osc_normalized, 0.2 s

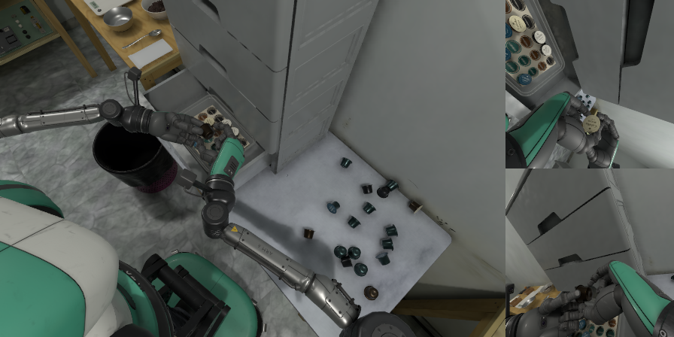R 450 100 298, 29 88 -38, 95 -22 21, 23, tips 15 20 124, 15 73 126, 7 44 73, -10 40 65, -21 39 57. L 451 116 297, 8 -96 27, -65 16 74, 14, tips 15 -27 124, 15 -67 125, 7 -44 64, -10 -41 57, -22 -41 52. Base. Camera 235 -205 850, 33 28 -90, 60 -80 -3

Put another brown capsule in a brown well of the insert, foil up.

[0.000, 0.000, 0.000, 0.000, 0.000, 0.000, 0.52, 0.000, 0.000, 0.000, 0.000, 0.000, 0.000, 0.000, 0.000, 0.000, 0.000, 0.000, 0.000, -0.001, 0.000, 0.006, 0.001, 0.005, -0.001, 0.000, 0.000, 0.000, 1.00, 0.000, 0.000, 0.000, 0.003, 0.009, 0.000, 0.000, 0.000, 0.000, 0.004, -0.006, -0.006, -0.002, -0.006, -0.006, 0.000, 0.000, 0.000]
